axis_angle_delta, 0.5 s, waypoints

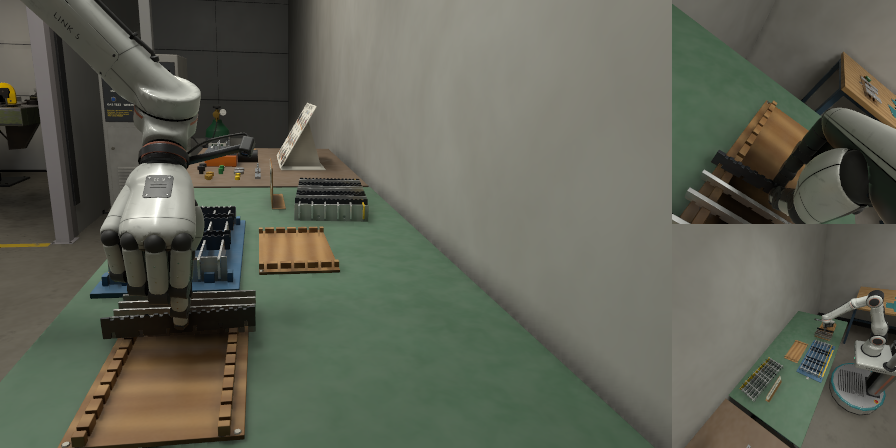R 498 -224 53, 1 0 -100, -20 -98 -1, 0, tips 22 57 176, 24 77 178, 9 61 94, -14 58 83, -30 58 75. Base. Camera 482 -863 344, 33 91 -26, 94 -34 2

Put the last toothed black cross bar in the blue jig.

position: -0.1 6.6 4.5; rotation: -0.41 0.72 -0.56 2.1; gripper: 0.0; thumb: 0.2 1.3 -0.5; index: 0.2 -1.5 -0.6; middle: 0.0 0.2 -0.4; ring: -0.1 0.2 -0.3; little: 0.0 0.1 -0.2
base: 0.0 0.0 0.0
